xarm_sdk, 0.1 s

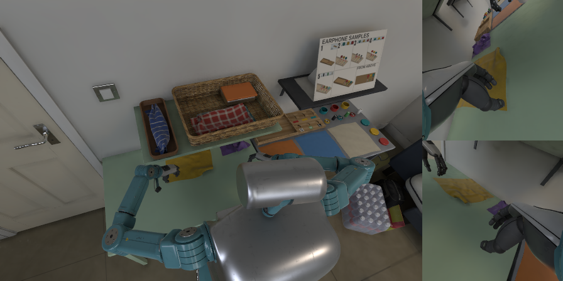R 401 -192 97, -2 34 -94, 96 27 7, 44, tips 15 17 124, 21 76 126, 4 77 125. L 496 240 52, 1 -4 -100, -41 91 -4, 40, tips 15 -20 125, 21 -74 126, 4 -74 126. Base. Camera -12 260 1095, 53 -24 -81, -33 -94 6
right.set_servo_cartesian([401.1, -192.1, 96.7, 175.5, -19.5, 107.0])
right.set_gripper_position(390)
right.move_thumb(15.0, 17.4, 124.1)
right.move_index(21.2, 76.3, 125.6)
right.move_middle(4.1, 76.6, 125.4)
left.set_servo_cartesian([495.9, 239.7, 51.9, -177.9, -0.2, -155.8])
left.set_gripper_position(352)
left.move_thumb(14.9, -19.6, 125.0)
left.move_index(21.4, -74.2, 125.7)
left.move_middle(3.7, -74.5, 125.5)
base.move(0.0, 0.0, 0.0)

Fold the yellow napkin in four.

right.set_servo_cartesian([401.1, -192.0, 96.6, 175.5, -19.5, 107.0])
right.set_gripper_position(388)
right.move_thumb(15.3, 17.9, 124.1)
right.move_index(21.1, 75.8, 125.6)
right.move_middle(4.1, 76.7, 125.4)
left.set_servo_cartesian([495.3, 232.5, 51.9, -177.9, -0.2, -157.3])
left.set_gripper_position(355)
left.move_thumb(14.6, -19.3, 125.0)
left.move_index(21.3, -73.4, 125.6)
left.move_middle(3.7, -73.8, 125.7)
base.move(-0.1, 0.2, 0.0)
